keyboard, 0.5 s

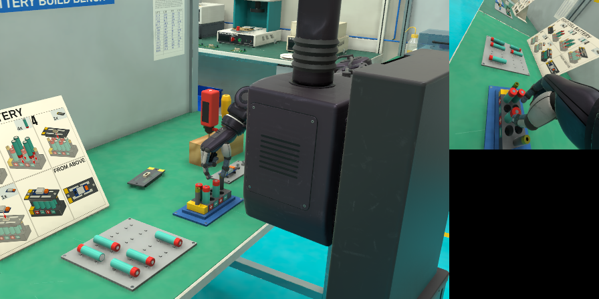R -6 513 1185, 3 99 -15, -92 -3 -39, 14, tips 13 21 105, 13 59 105, 5 37 62, -8 34 55, -17 33 50. Base. Camera 605, 1 35 94, 100 -3 0

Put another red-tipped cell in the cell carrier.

> a57 r9 s51 i4 q9 j3 z2
